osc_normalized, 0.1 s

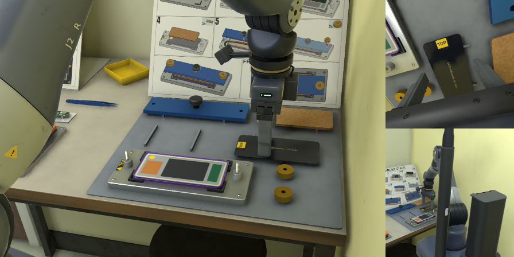R 568 -113 38, 0 0 -100, 97 24 0, 84. Base. Camera -53 -324 458, 73 43 -53, 47 -88 -6

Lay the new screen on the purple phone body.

[-0.001, -0.004, -0.038, 0.000, 0.000, 0.000, -0.52, 0.000, 0.000, 0.000]
